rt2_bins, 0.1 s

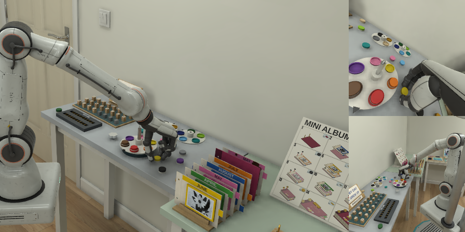R 559 87 824, 0 -1 -100, 91 42 -1, 25, tips 21 43 177, 34 89 178, 9 89 178, -14 57 94, -31 55 84. Base. Camera 333 -1245 1595, 19 90 -40, 98 -17 8

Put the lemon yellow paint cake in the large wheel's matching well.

0 128 128 128 128 128 128 227 128 130 128 128 127 128 128 127 128 128 128 128 128 128 128 128 128 128
